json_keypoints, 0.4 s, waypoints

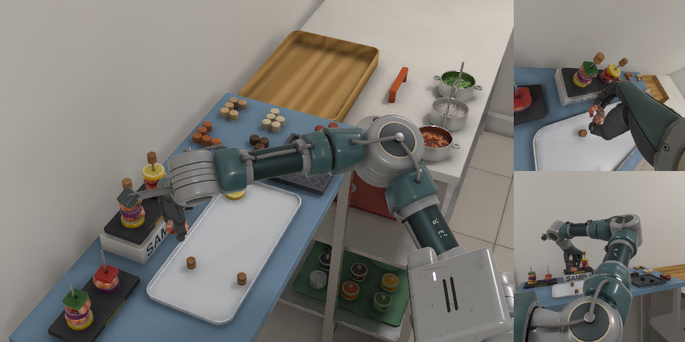R 625 -132 88, 0 0 -100, 81 -59 0, 37, tips 14 20 124, 24 71 126, 6 71 125, -10 42 58, -22 41 52. Base. Camera 27 513 957, 42 -64 -65, -83 -55 0
{"arm": {"points": [624.5, -132.0, 208.0, 601.9, -115.8, 87.9, 647.5, -149.1, 88.1], "thumb": [14.5, 19.5, 124.5], "index": [24.1, 70.8, 125.7], "middle": [6.0, 71.2, 125.0], "ring": [-10.0, 41.9, 57.9], "little": [-21.5, 40.9, 52.4]}, "base": [0.0, 0.0, 0.000]}

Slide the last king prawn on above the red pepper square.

{"arm": {"points": [639.2, -98.0, 235.3, 620.3, -91.4, 115.1, 659.9, -104.7, 115.4], "thumb": [14.7, 24.7, 123.5], "index": [23.7, 67.6, 124.7], "middle": [6.0, 68.8, 124.3], "ring": [-10.2, 41.6, 59.0], "little": [-21.6, 40.9, 53.4]}}
